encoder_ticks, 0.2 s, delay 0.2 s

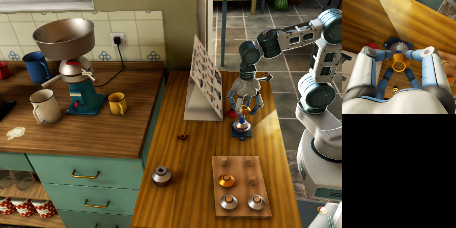R joints 63 -74 -7 121 0 66 -58, 409 -93 978, 0 0 -100, 34 94 0, 54, tips 0 -37 157, 36 0 157, 0 36 157, -36 0 157. Torso joints 547. Base. Camera 441 922 1769, 21 -75 -63, -97 -22 -7
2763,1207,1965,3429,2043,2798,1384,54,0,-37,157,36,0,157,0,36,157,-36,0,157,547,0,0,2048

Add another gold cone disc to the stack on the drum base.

2759,1206,1973,3437,2047,2783,1384,39,0,-34,156,30,0,155,0,31,155,-29,0,156,547,0,0,2048
